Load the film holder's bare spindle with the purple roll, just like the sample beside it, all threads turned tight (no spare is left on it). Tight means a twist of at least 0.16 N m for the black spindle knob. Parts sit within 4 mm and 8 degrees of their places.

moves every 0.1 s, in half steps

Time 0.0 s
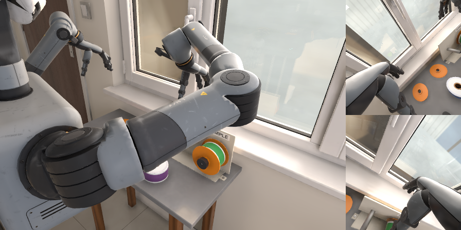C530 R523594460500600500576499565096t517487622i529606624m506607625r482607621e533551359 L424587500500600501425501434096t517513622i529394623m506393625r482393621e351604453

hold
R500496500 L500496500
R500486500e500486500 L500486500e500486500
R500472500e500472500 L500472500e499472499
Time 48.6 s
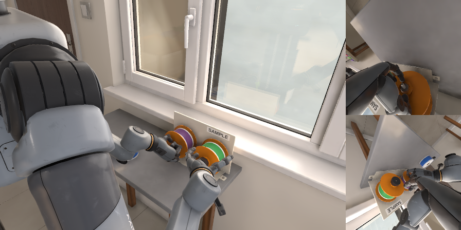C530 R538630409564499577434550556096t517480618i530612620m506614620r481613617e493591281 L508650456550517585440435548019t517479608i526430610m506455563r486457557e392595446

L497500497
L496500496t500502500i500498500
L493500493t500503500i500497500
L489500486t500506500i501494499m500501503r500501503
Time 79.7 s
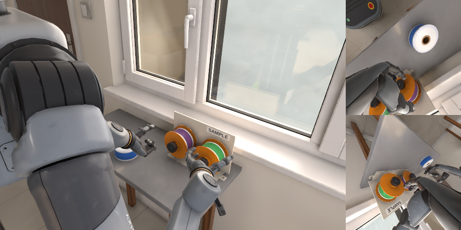C530 R538630409564499577434550556096t517480618i530612620m506614620r481613617e493591281 L486634448564500577496400504041t517493624i527415625m506457575r487460567e389585458

done
